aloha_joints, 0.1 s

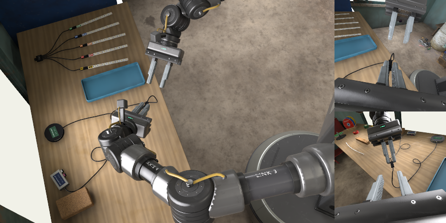R joints 87 -1 -101 50 -26 39 -109, 641 165 116, -7 86 -51, 100 7 -2, 34. L joints 94 45 -120 71 -13 54 -115, 642 252 91, 8 -86 -51, -100 -9 0, 9. Torso joints 641. Camera 281 689 1145, 24 -38 -89, -89 -45 -5
[1.644, 0.779, -2.086, 1.240, -0.231, 0.937, -2.009, 0.08, 1.527, -0.026, -1.757, 0.873, -0.454, 0.672, -1.902, 0.31, 0.641]

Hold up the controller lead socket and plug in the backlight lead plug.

[1.622, 0.751, -2.101, 1.158, -0.244, 0.896, -1.994, 0.00, 1.568, 0.056, -1.698, 0.954, -0.533, 0.674, -1.922, 0.31, 0.637]
